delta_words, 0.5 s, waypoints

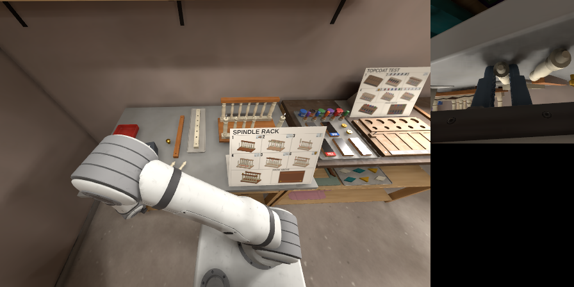R -228 690 302, 38 60 70, -88 0 48, 16. Base. Camera 706, 0 79 62, 100 0 0

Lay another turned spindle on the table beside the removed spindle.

R down 1 open 15
